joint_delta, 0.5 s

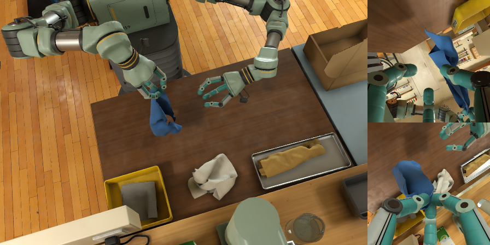R joints 126 18 -97 84 151 -93 61, 504 10 1150, 15 31 -94, 82 49 29, 2, tips 0 -7 145, 7 7 146, -6 7 146. L joints 67 63 -67 101 159 -67 -141, 475 172 967, 3 -93 -37, 100 4 -1, 41, tips 0 28 147, 25 -14 147, -25 -14 147. Torso joints 286. Base. Camera 1003 17 1953, -42 5 -91, 27 96 -7

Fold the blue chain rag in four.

R469501550498481455350498t500511493i495494497m504494497 L448430565427547419481499t500501500i500500500m500500500 B500500500
